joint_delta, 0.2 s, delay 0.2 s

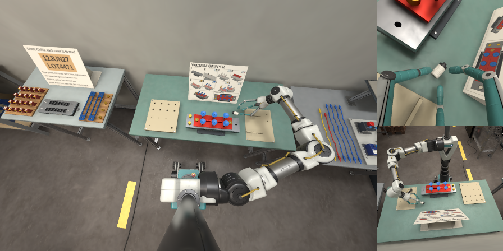R joints 118 70 -119 86 130 -74 8, 575 -412 70, 6 53 -84, 100 -4 5, 42, tips 0 -28 200, 24 14 199, -24 14 199. Torso joints 295. Base. Camera 103 -10 954, 36 1 -93, 1 -100 -1

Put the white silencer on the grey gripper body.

R494506494476536503665501t500500500i500500500m500499500 B500500500
